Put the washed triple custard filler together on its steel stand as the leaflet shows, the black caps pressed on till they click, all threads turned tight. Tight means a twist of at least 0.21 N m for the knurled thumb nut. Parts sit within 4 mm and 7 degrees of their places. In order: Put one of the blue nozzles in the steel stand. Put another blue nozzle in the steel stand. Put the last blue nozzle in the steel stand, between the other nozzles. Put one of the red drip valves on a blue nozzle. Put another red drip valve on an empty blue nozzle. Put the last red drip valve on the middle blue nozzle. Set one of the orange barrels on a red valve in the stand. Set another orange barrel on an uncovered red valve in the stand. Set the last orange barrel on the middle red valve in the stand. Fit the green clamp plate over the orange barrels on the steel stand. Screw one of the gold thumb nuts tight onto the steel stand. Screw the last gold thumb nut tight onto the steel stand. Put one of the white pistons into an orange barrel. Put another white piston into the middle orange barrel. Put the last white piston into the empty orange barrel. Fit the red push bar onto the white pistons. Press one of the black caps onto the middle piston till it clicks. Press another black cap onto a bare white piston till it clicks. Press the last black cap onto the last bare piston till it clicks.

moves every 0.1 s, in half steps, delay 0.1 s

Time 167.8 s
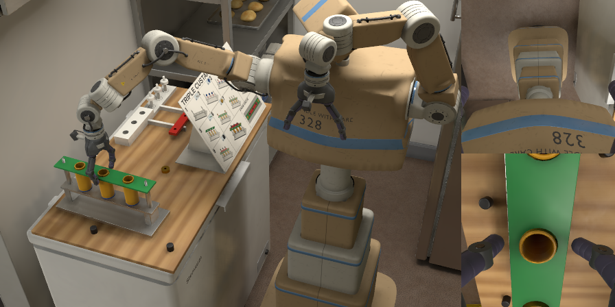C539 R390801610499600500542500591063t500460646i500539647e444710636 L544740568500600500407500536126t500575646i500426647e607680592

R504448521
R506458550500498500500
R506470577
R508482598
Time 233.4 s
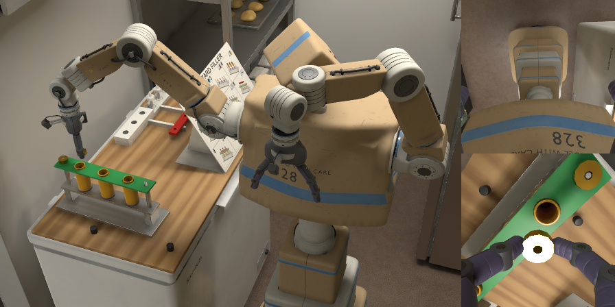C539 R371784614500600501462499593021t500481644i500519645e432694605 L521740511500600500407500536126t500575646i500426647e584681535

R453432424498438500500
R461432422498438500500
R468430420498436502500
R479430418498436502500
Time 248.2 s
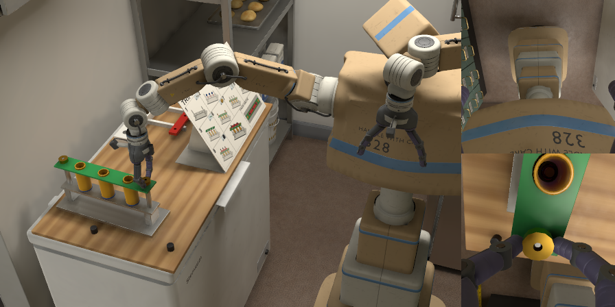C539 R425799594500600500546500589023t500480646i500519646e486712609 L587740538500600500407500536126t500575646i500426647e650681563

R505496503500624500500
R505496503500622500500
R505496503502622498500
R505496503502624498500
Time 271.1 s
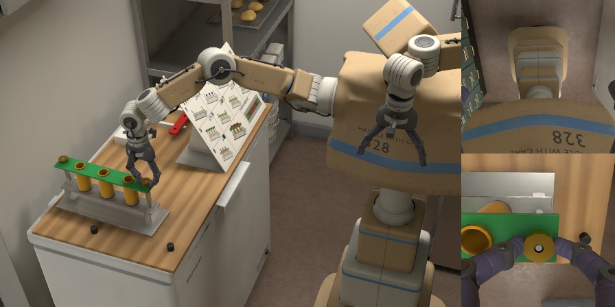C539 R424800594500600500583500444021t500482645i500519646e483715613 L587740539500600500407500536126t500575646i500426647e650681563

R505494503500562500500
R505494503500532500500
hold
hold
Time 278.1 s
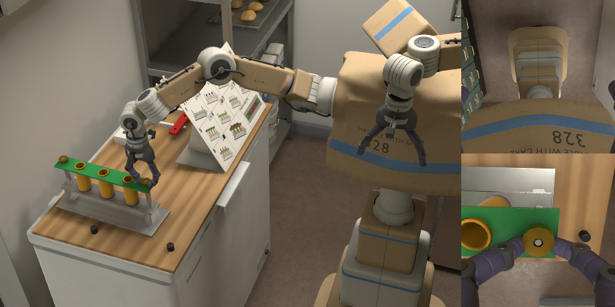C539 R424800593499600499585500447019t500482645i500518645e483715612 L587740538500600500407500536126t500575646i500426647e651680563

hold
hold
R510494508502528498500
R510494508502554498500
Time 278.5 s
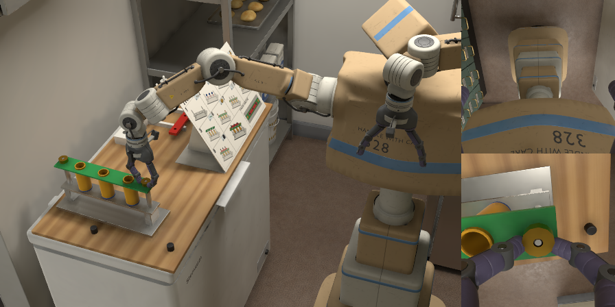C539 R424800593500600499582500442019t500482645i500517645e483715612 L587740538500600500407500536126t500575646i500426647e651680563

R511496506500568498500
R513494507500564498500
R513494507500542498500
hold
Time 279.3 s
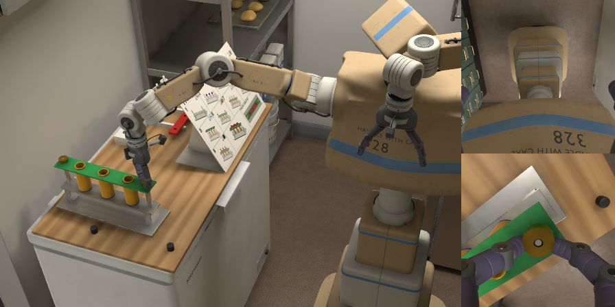C539 R423800594500600499544500410019t500482645i500518645e482717612 L587740538500600500407500536126t500575646i500426647e651680563

R516494503500578500500
R516494501500574500500
R516494501500550498500
hold
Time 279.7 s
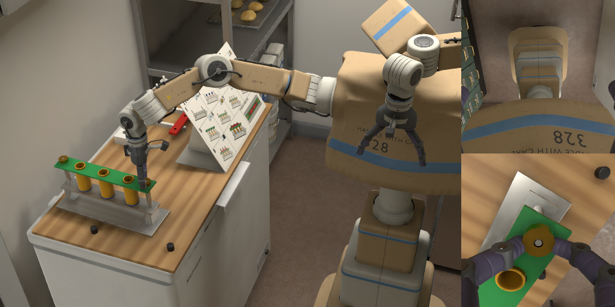C539 R423800594499600500494500400019t500482645i500518645e481719613 L587740539500600500407500536126t500575646i500426647e651680562

hold
hold
R515494499498532498500
R515494499498564498500
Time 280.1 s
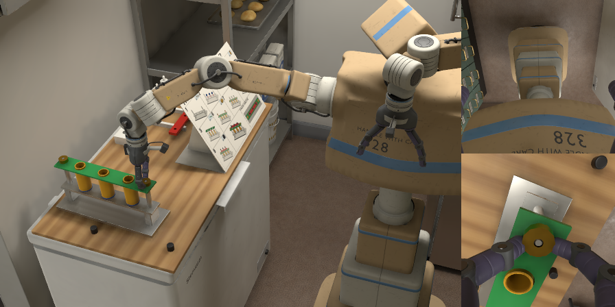C539 R423800594499600500488500401019t500482645i500518645e481720612 L587740539500600500407500536126t500575646i500426647e651680562

R515494497498578500500
R515494497498574500500
R513494495498548498500
hold
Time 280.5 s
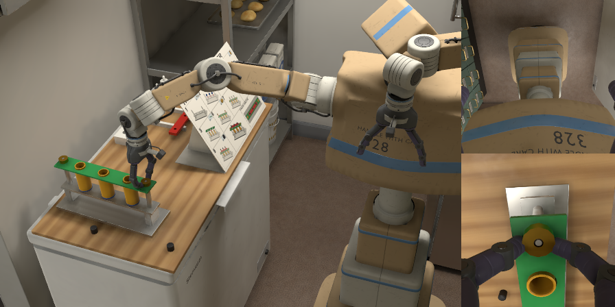C539 R423800595499600500440499420019t500482645i500518645e480722611 L587740539500600500407500536126t500575646i500426647e651680562

hold
hold
R514494493498518500500
R514494493498536500500
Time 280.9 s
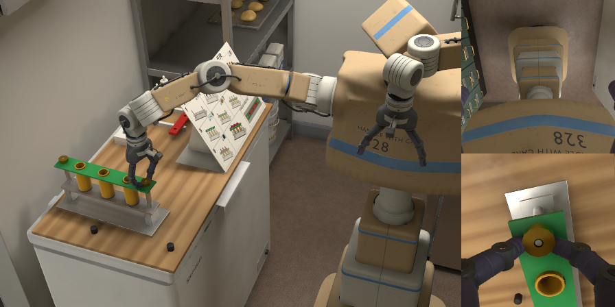C539 R423800595500600500436500423019t500482645i500518645e480723611 L587740539500600500407500536126t500575646i500426647e651680562

R512494492498542500500
R512494492498540500500
R512494492498526500500
hold
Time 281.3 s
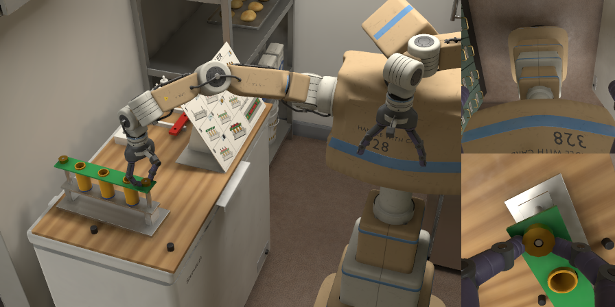C539 R424800595499600500417500445019t500482645i500518645e480724611 L587740539500600500407500536126t500575646i500426647e651680562

hold
Rt500525488i500465481
Rt500509497i500487496
Rt500499500i500501500
R510494492498490500500t500497500i500503500
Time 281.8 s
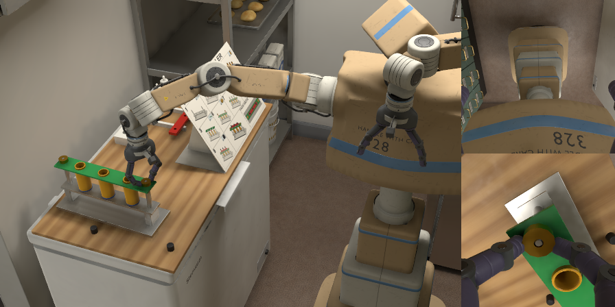C539 R424800595500600500415500447022t500480645i500519646e480724611 L587740539500600500407500536126t500575646i500426647e651680562

R510496492500450500500t500496500i500504500
R507496497500408500500t500495500i500505500
R503498503500386500500t500495500
R503498507500384500500t500496500
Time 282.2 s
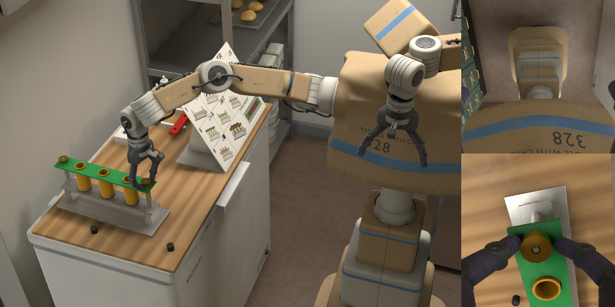C539 R425800594500600500456500410034t500474646i500525646e481721611 L588740538500600500407500536126t500575646i500426647e650681562

R503496505500384500500t500498500
R503496503500382502500
R506496501500382502500t500501500
R506496501500380500500
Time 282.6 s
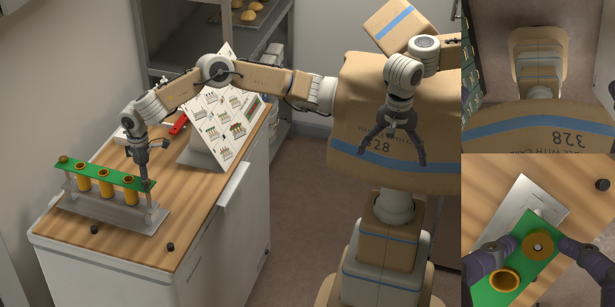C539 R425800594500600500539500408037t500472646i500526646e482717612 L587740539500600500407500536126t500575646i500426647e650681562

R503496503500382500500
R503496503500382500500
R503496503498384502500
R504494501498382502500
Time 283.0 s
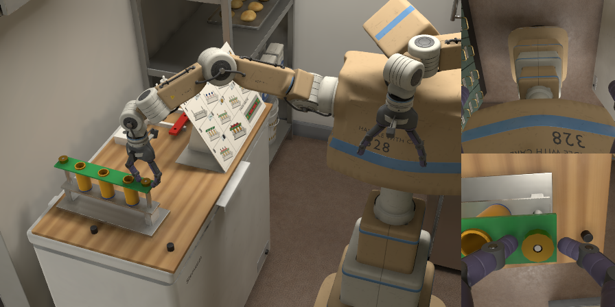C539 R425800594500600500595500469037t500473646i500526646e484714612 L587740539500600500407500536126t500575646i500426647e650681562

R504496501500382502500
R503496503500388502500
R505496503500430500500
R503496503500474500500
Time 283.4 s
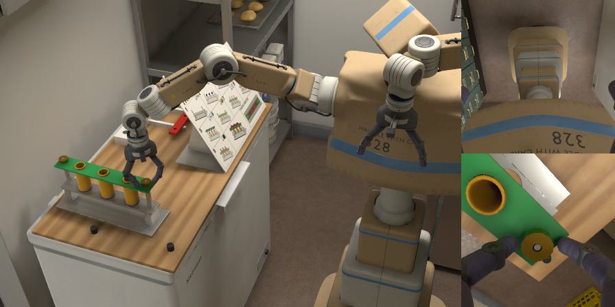C539 R425800594500600500592500540037t500473646i500526646e485712610 L587740538500600500407500536126t500575646i500426647e650681563

R504496501
hold
Rt500504500i500496500
R502496500
R502496498t500504500
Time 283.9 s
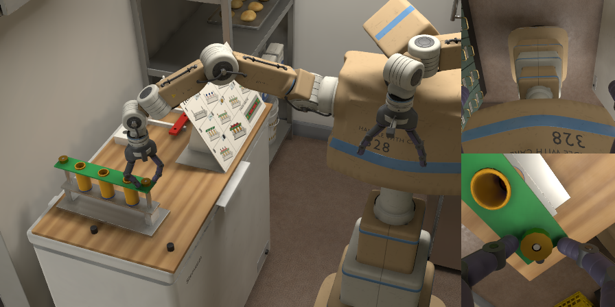C539 R425800594500600500591500541031t500476646i500524646e485712610 L587740539500600500407500536126t500575646i500426647e650681563

Rt500504500i500496500
Rt500504500i500496500
Rt500499500
R503496503500506500500t500505498i500492498
R503496503500526500500t500519493i500474489
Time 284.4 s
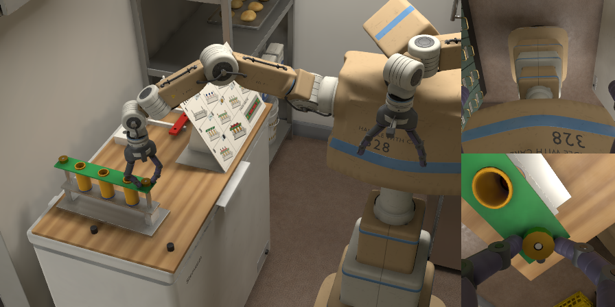C539 R425800594500600500591500541027t500477646i500521646e485713610 L587740539500600500407500536126t500575646i500426647e650681563

R504496501500546500500t500531485i500460476
R504496501500558500500t500533482i500456471
R504496501500558500500t500533482i500455471
R506496501500536500500
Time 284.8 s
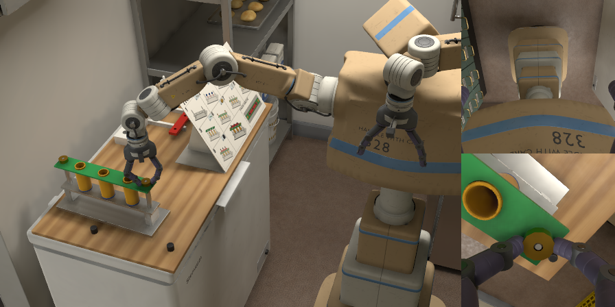C539 R424800594500600500600500509021t500481645i500519645e484713611 L587740539500600500407500536126t500575646i500426647e650681562

R506494501500514502500t500532483
hold
hold
R504496501500532500500
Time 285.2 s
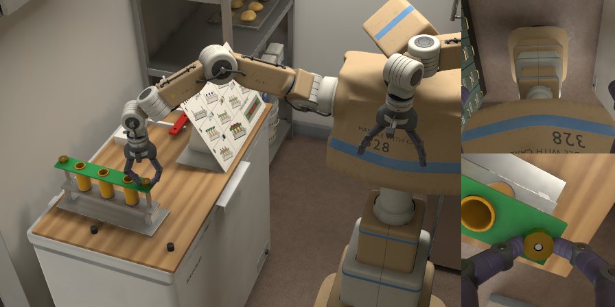C539 R424800594500600500600500498021t500481645i500519645e485713611 L587740539500600500407500536126t500575646i500426647e650680562

R504496501500564500500
R506494501500578500500
R506494501498576500500
R506496501498548500500
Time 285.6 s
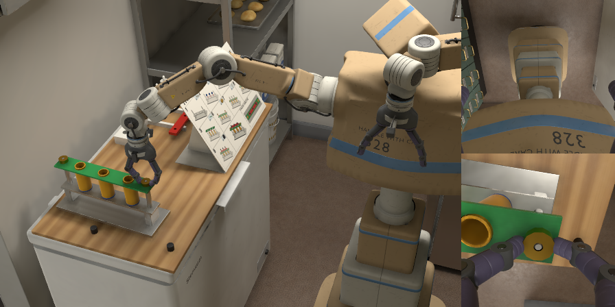C539 R424800594500600500590500456021t500481645i500519645e484714612 L587740539500600500407500536126t500575646i500426647e650680562

hold
hold
hold
R504494501500524500500
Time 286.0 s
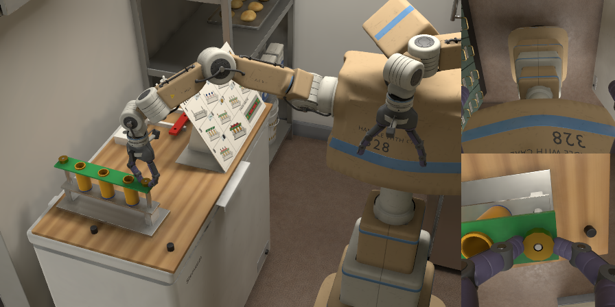C539 R424800594500600499582500443021t500481645i500518645e483715613 L587740539500600500407500536126t500575646i500426647e650680562

R504494501500546500500
R506494501500558500500
R506494501500556500500
R506494501500536500500
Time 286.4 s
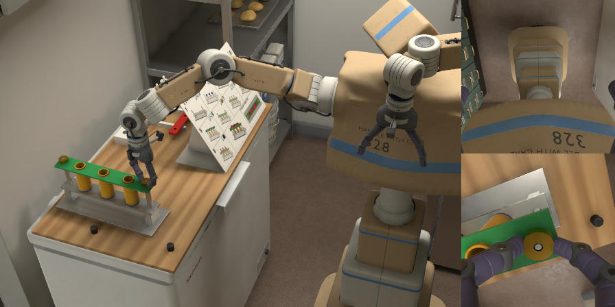C539 R424800594500600500560500420021t500481645i500518645e483716613 L587740539500600500407500536126t500575646i500426647e650680562

hold
hold
R504494501500520500500
R504496501500540500500
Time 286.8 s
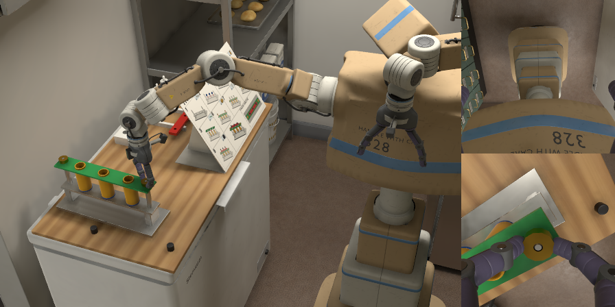C539 R424800594500600500550500414021t500481645i500518645e482717613 L587740539500600500407500536126t500575646i500426647e650680562

R504496501500548500500
R506494501500548500500
R506496501500532500500
hold
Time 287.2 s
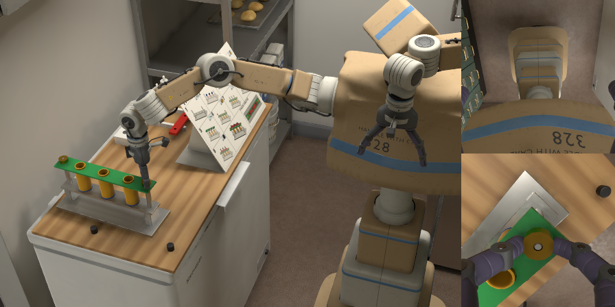C539 R424800594500600500520500402021t500481645i500518645e482718612 L587740539500600500407500536126t500575646i500426647e650680562

hold
Rt500525488i500464481
Rt500509497i500487496
Rt500499500i500501500
Rt500497500i500503500
R504496501t500496500i500505500
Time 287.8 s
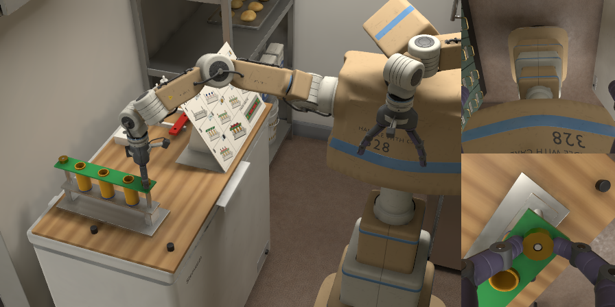C539 R424800594500600500519500402024t500479645i500520646e482718612 L587740539500600500407500536126t500575646i500426647e650681562

hold
Rt500498500
Ri500502500
Rt500498500i500502500
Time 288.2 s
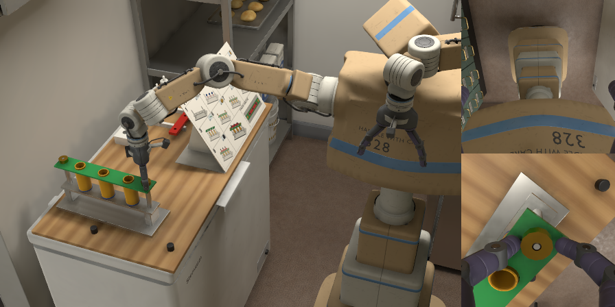C539 R424800594500600500518500402034t500474645i500525646e482718612 L587740539500600500407500536126t500575646i500426647e650681562

hold
Rt500498501i500502501
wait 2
R505476503t500496500i500504500
R505456503
R506446511498496500500
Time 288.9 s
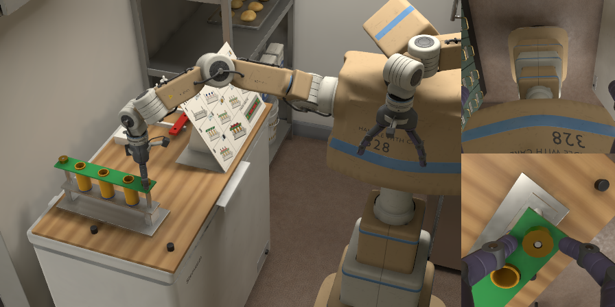C539 R424796594500600500518500402042t500470646i500529647e483716612 L587740539500600500407500536126t500575646i500426647e650681563

R507452522501490496500
R511470543502480492500
R513486562504470491500
R515500573504464491500
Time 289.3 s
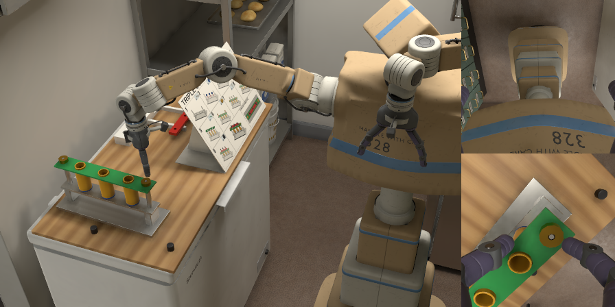C539 R426790602504600501531499405044t500469646i500530647e484713614 L587740538500600500407500536126t500575646i500426647e650681562

R516504577505464489500
R518506578506464489500
R516506575508462490500
R516506575508462490500
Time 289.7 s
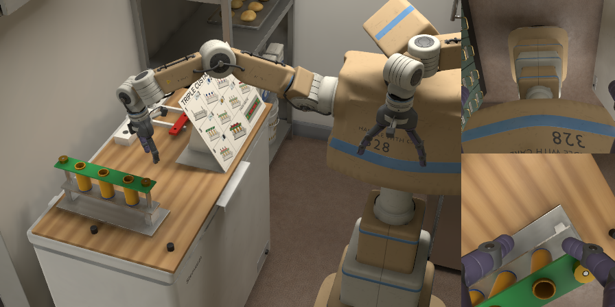C539 R428791618511599507556499417044t500469646i500530647e484712619 L587740539500600500407500536126t500575646i500426647e650681562

R515506571508466492500
R512504558508472493500
R510502539505480497500
R508498520
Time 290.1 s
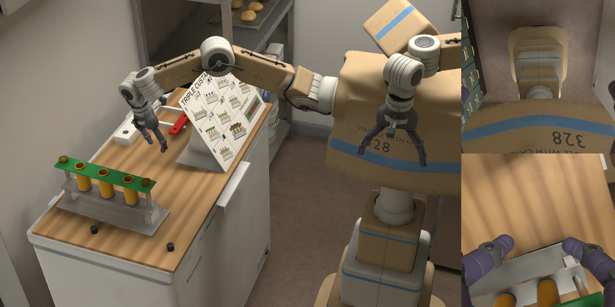C539 R430793630514598513572499430044t500469646i500530647e484712621 L587740539500600500407500536126t500575646i500426647e650681562

R507496508502498500500
hold
hold
hold
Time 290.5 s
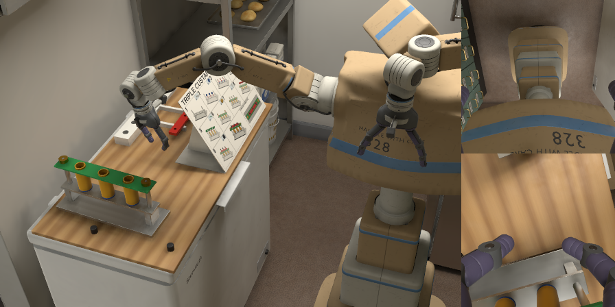C539 R431793631514598514572500431044t500469646i500530647e484712621 L587740538500600500407500536126t500575646i500426647e650681562

B497497500
B493491500
B488485500
B484479500
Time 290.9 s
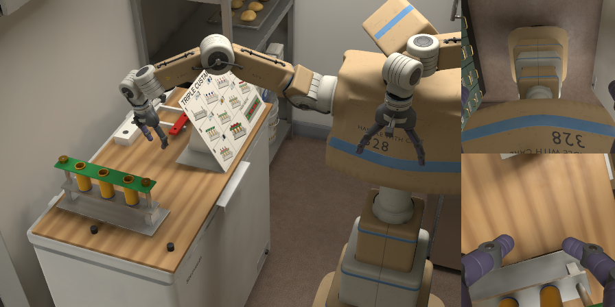C539 R429793634514598514572500431044t500469646i500530647e482712625 L585740542500600500407500536126t500575646i500426647e648681566

B480473500
B476468500
B474465500
B471461500
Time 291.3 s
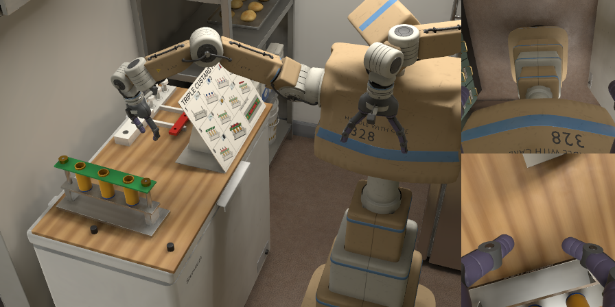C539 R420793648514598514572500431044t500469646i500530647e473712638 L577740556500600500407500536126t500575646i500426647e639681580

B469459500
B470460500
B470460500
B472462499
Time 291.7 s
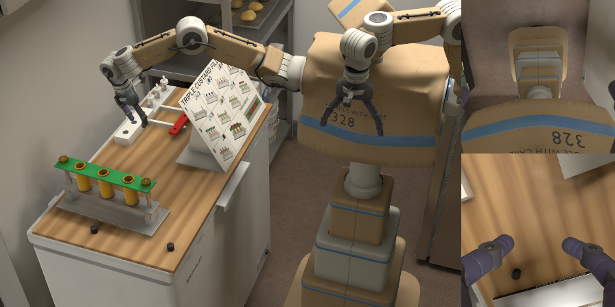C539 R409793666514598514572500431044t500469646i500530647e463712656 L565740574500600500407500536126t500575646i500426647e629681597

B473464500
B476468500
B479473500
B485480500
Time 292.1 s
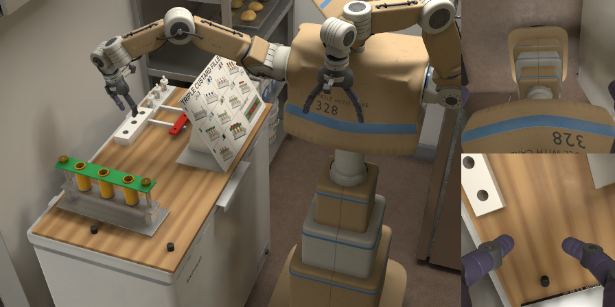C539 R400793681514598514572500431044t500469646i500530647e454712670 L556740588500600500407500536126t500575646i500426647e620681611

B489485500
B494492500
hold
hold
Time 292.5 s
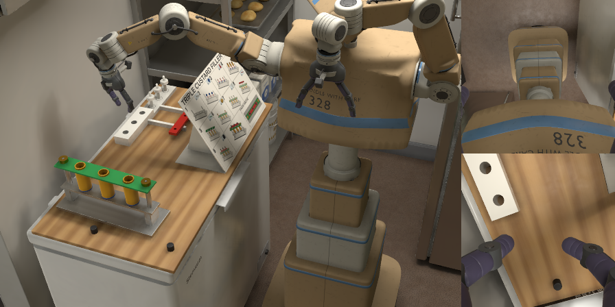C539 R397793684514598514572500431044t500469646i500530647e451711674 L554740592500600500407500536126t500575646i500426647e617681616

hold
hold
hold
R506502518502492498500
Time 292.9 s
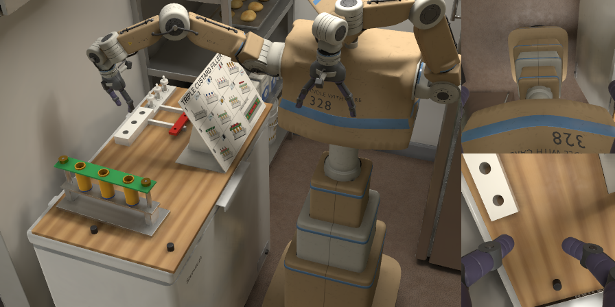C539 R397793685514598514572500431044t500469646i500530647e451712674 L554740592500600500407500536126t500575646i500426647e617681616

R511506535505482497500
R514514560507470495500
R517522581510462494500
R520528596512454492500
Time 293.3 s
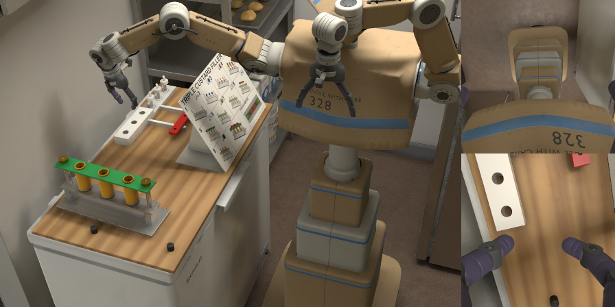C539 R399797696514597522584500446044t500469646i500530647e451711677 L554740592500600500407500536126t500575646i500426647e617681616

R520526596514454493500
R522526597515452495500
R521528599517452498500
R521528599517452498500
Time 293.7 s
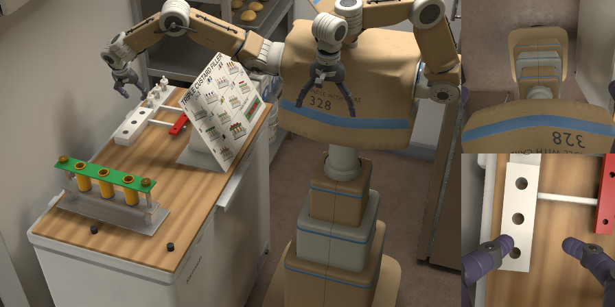C539 R403803717508593535597500478045t500469646i500530647e452710681 L554740592500600500407500536126t500575646i500426647e617681616

R522526597516452499500
R523526599516452501500
R524526597516452503500
R522526595516454503500
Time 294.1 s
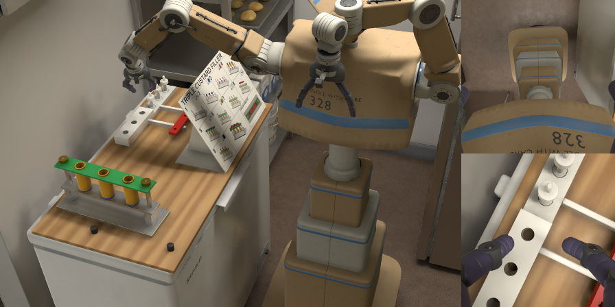C539 R407809737495589546599500512045t500469646i500530647e453710686 L554740592500600500407500536126t500575646i500426647e617681616

R521526591515456505500
R517520573513464505500
R512512550509476504500 L504498501
R509504526505488503500
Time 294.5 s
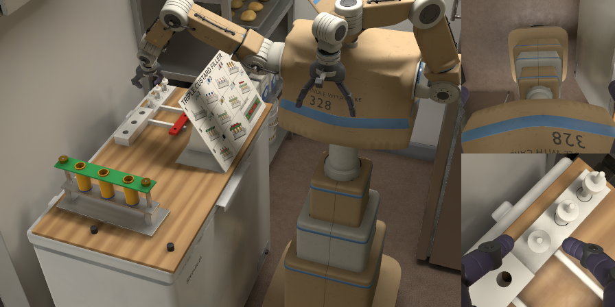C539 R409814752481584550593500536045t500469646i500530647e452712691 L554740592500600500407500536126t500575646i500426647e617681616

hold
R503496503
hold
R502500500
R500510498
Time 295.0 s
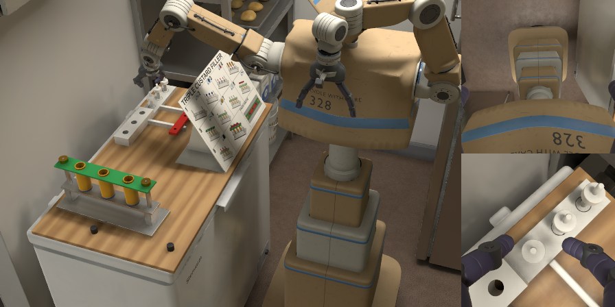C539 R410814754479584551592500538045t500469646i500530647e452713692 L554740592500600500407500536126t500575646i500426647e617681616

R501520496
R501532494500498500500
R501538494
R502540498
